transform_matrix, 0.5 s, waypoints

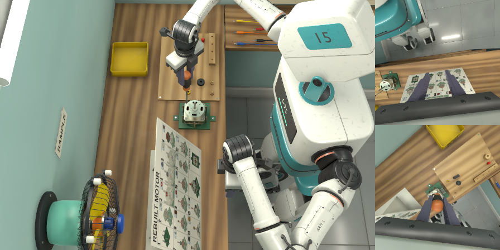R 412 -257 227, 0 0 -100, -82 -58 0, 31. L 339 177 283, 0 0 -100, 16 99 0, 51. Base. Camera 526 628 1578, -6 -46 -89, -99 14 -1
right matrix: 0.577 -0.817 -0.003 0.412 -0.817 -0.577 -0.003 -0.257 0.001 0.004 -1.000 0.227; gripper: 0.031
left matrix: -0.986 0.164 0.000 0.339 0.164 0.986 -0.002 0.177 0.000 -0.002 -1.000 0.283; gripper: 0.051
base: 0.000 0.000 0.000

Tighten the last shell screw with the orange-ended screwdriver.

right matrix: 0.983 0.185 0.001 0.414 0.185 -0.983 0.003 -0.252 0.002 -0.002 -1.000 0.228; gripper: 0.022
left matrix: -0.986 0.164 0.000 0.339 0.164 0.986 -0.002 0.177 -0.001 -0.002 -1.000 0.283
